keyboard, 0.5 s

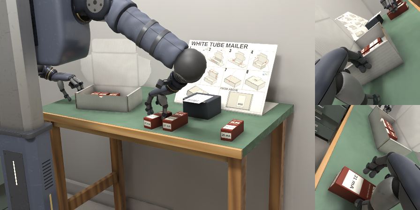R -24 513 1612, -11 99 11, -70 -15 69, 53, tips 14 12 124, 24 80 126, 6 80 125, -10 40 66, -22 39 59. L -405 513 1948, 45 89 -12, -85 46 24, 52, tips 15 -13 125, 24 -80 125, 6 -80 125, -9 -40 66, -21 -39 60. Base. Camera 1355, -1 28 96, 100 4 0

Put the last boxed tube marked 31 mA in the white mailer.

R> w1 x1 L> x1
